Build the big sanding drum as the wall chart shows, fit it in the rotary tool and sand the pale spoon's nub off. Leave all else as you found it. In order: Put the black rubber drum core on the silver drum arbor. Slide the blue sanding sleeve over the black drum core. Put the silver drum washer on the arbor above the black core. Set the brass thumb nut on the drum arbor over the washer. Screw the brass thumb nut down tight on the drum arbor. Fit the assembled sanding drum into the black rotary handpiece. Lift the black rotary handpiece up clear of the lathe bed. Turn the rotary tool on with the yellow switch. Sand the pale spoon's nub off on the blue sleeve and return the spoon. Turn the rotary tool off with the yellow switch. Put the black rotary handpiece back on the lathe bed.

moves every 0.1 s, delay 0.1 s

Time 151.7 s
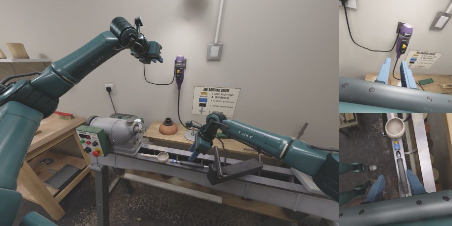C525 R524604349464593510523499597050e587553282 L485506396539534586591500459023e410528316 E518526

R498477490
R498489495
hold
hold
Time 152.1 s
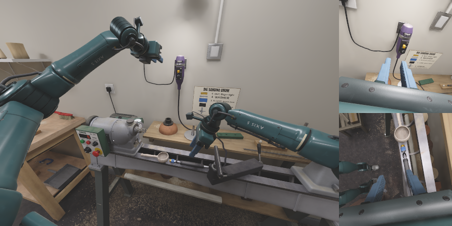C525 R523596345464593509523499597050e589549281 L485506396539534586591500459023e410528316 E518526

hold
hold
hold
hold
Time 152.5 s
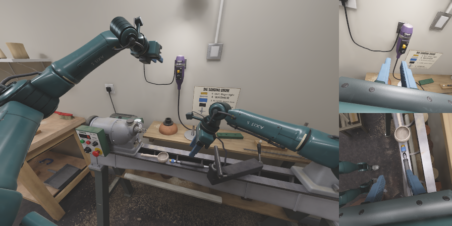C525 R523596345464593509523499597050e589549281 L485506396539534586591500459023e410528316 E518526

hold
hold
hold
hold
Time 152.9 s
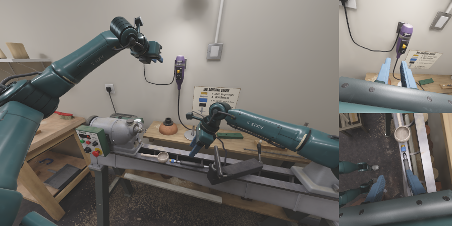C525 R523596345464593509523499597050e589549281 L485506396539534586591500459023e410528316 E518526

done
